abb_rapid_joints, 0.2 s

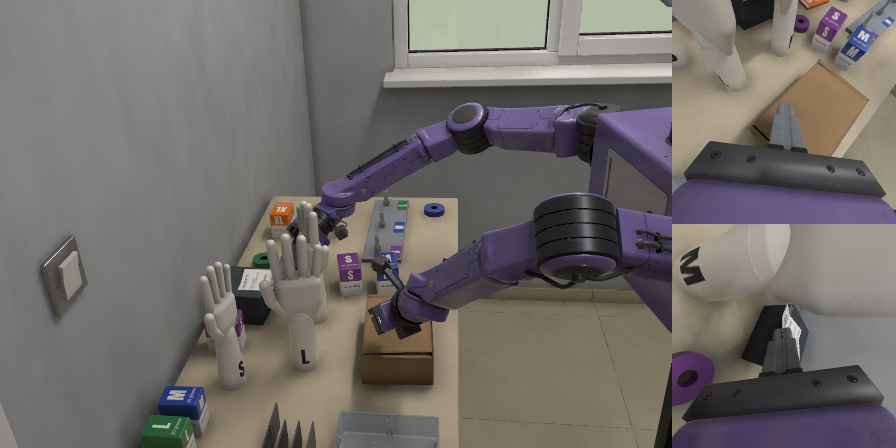R joints 82 49 67 55 8 -35 6, 720 -344 96, 68 54 -50, 39 31 87, 0. L joints 113 9 42 95 -9 0 126, 540 -86 117, 30 -67 -68, -91 -41 0, 0. Torso joints 771. Base. Camera 668 965 896, -5 -88 -47, -99 9 -6
T_ROB_R: MoveAbsJ [81.9,49.3,67.1,55.3,7.8,-35.0,6.3], vmax, fine, tool0;
T_ROB_R: g_MoveTo 0.3;
T_ROB_L: MoveAbsJ [112.7,8.9,41.5,94.6,-9.1,-0.5,125.5], vmax, fine, tool0;
T_ROB_L: g_MoveTo 0.0;
Set_torso [770.5];
Set_base [0.0,0.0,0.0];

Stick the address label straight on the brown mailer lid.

T_ROB_R: MoveAbsJ [81.9,49.2,67.0,55.2,7.8,-35.1,6.5], vmax, fine, tool0;
T_ROB_R: g_MoveTo 0.1;
Set_base [0.1,0.0,0.0];
